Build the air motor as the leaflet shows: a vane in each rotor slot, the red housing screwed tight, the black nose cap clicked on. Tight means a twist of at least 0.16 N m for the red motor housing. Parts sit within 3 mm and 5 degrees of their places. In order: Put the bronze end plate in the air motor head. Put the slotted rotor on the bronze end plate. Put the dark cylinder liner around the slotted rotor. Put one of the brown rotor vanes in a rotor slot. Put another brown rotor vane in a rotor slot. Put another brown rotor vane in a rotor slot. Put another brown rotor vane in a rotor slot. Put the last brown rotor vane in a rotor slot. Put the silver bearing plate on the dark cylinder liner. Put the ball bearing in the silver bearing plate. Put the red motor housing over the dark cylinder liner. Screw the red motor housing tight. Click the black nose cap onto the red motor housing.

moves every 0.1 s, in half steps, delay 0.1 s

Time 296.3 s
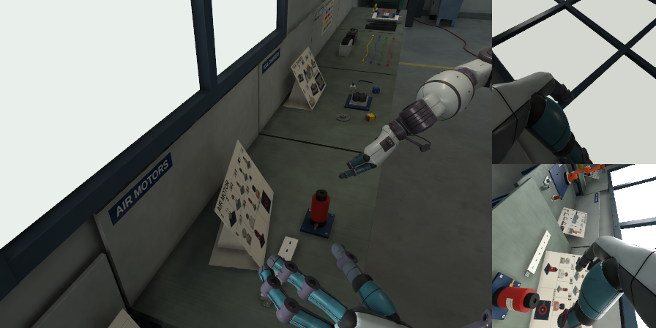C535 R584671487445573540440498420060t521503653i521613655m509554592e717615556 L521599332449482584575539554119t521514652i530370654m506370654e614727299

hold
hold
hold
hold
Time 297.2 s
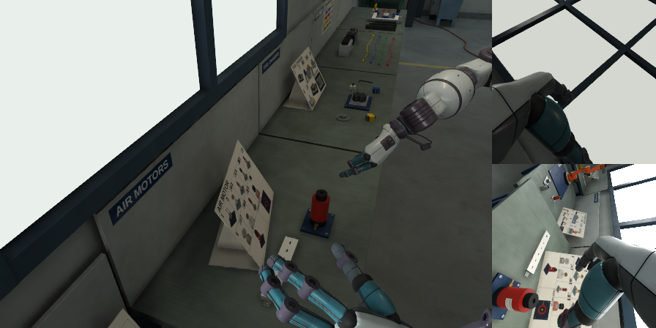C535 R584671487445573540440498420060t521503653i521613655m509554592e717615556 L521599332449482584575539554119t521514652i530370654m506370654e614727299

done
